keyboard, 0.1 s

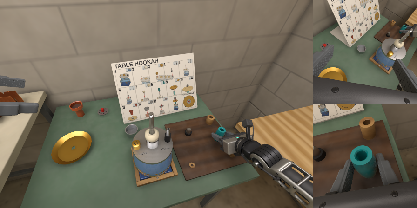R 279 522 361, -23 57 79, 96 0 28, 42. L -290 193 237, 58 57 58, 71 0 -71, 110. Base. Head 0 43. Camera 558, 0 68 73, 100 0 0

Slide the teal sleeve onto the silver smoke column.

R> x42
